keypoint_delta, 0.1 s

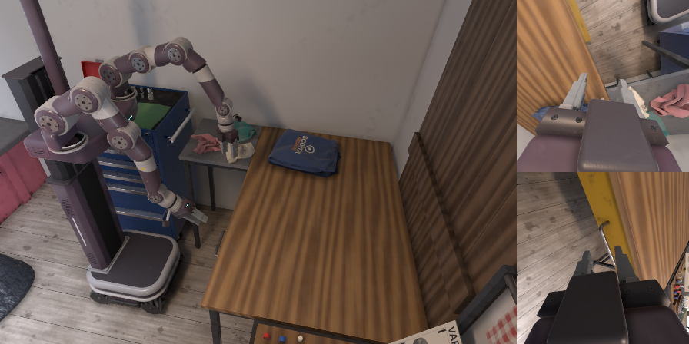R -210 1051 946, 71 70 2, 67 -66 -33, 43. L -103 884 1207, 8 99 -7, -73 11 68, 56. Base. Camera 1865, 2 64 77, 100 -3 0

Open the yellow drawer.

R496533495522486475513474486 L500500500500500500500500500 B500500500
